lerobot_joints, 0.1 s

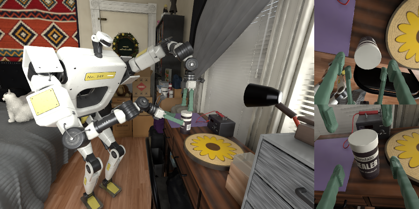R joints 73 0 -48 98 -33 -48 47, 633 197 890, 54 73 -42, 81 -59 0, 100. L joints 157 20 -125 80 -73 32 -168, 669 249 967, 0 0 -100, 73 -68 0, 93. Torso joints 311. Camera 1019 -537 1225, -57 77 -29, 80 60 3
{"right_j1.pos": 72.8, "right_j2.pos": 0.4, "right_j3.pos": -47.9, "right_j4.pos": 98.2, "right_j5.pos": -33.2, "right_j6.pos": -47.8, "right_j7.pos": 46.6, "right_grip.pos": 81, "left_j1.pos": 156.8, "left_j2.pos": 20.4, "left_j3.pos": -124.6, "left_j4.pos": 79.9, "left_j5.pos": -73.3, "left_j6.pos": 32.4, "left_j7.pos": -167.8, "left_grip.pos": 75, "t1.pos": 310.9}

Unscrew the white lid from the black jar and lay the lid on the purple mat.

{"right_j1.pos": 72.9, "right_j2.pos": 0.3, "right_j3.pos": -48.0, "right_j4.pos": 97.6, "right_j5.pos": -33.0, "right_j6.pos": -47.6, "right_j7.pos": 46.3, "right_grip.pos": 81, "left_j1.pos": 156.6, "left_j2.pos": 20.5, "left_j3.pos": -124.5, "left_j4.pos": 80.0, "left_j5.pos": -73.2, "left_j6.pos": 32.2, "left_j7.pos": -167.6, "left_grip.pos": 75, "t1.pos": 310.9}
